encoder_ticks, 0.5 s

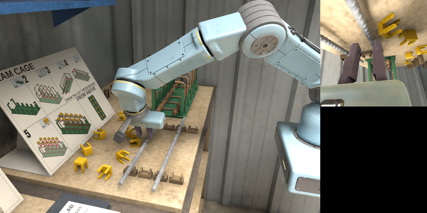R joints -46 58 -38 77 -8 72 84, 617 198 74, 0 -38 -93, 100 -1 0, 22. Torso joints 543. Base. Camera 376 880 468, 24 -89 -39, -97 -26 0
1524,2705,1614,2922,1959,2871,3008,22,543,0,0,2048

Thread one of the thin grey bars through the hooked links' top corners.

1526,2728,1625,2943,1992,2814,3031,22,543,0,0,2048
